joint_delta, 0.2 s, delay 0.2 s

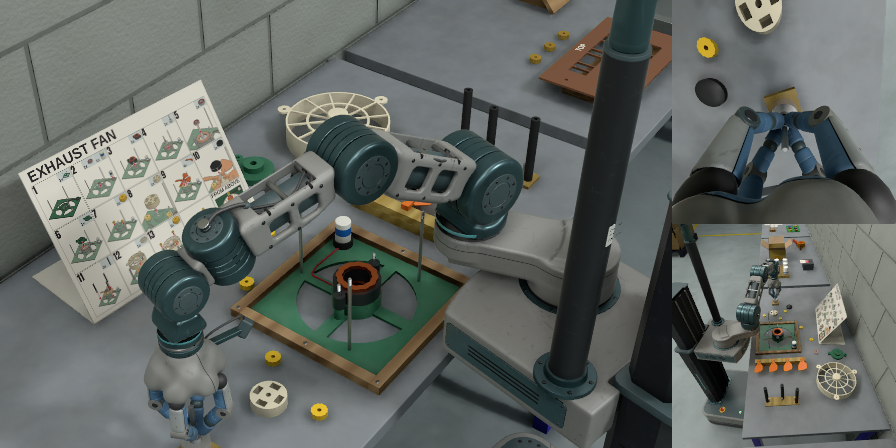R joints -29 -56 53 59 0 68 -44, 257 587 881, 0 0 -100, -62 78 0, 5, tips 0 -12 157, 13 0 157, 0 12 157, -11 0 157. Torso joints 578. Base. Camera -609 1089 2024, 58 -52 -63, -67 -74 0

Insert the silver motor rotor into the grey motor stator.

R520477497485500518503495t500518489i472500481m500474482r529500480 T501 B500500500
